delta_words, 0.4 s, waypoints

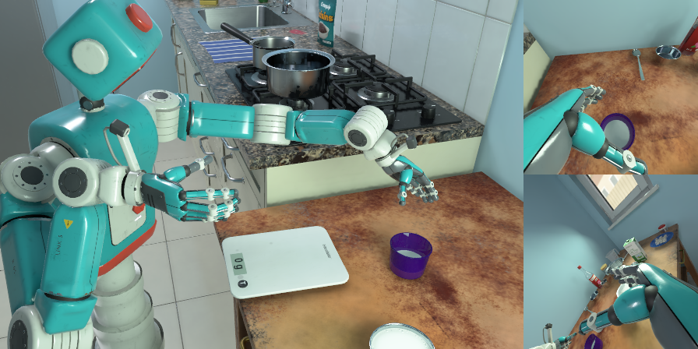R -54 287 471, 89 -7 45, 46 13 -88, 63, tips 10 -8 81, 14 69 82, 3 70 83, -8 70 80, -19 69 68. L 273 463 672, 21 71 -67, -77 -30 -56, 63, tips 10 18 75, 14 -80 75, 3 -81 76, -8 -81 74, -19 -79 60. Camera 616, 0 51 86, 100 1 0

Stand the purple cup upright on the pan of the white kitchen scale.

R right 0 L left 2 down 62 near 4 tipaway 11 ccw 2 tipright 13t500500500i500500500m500500500r500500500l500500500
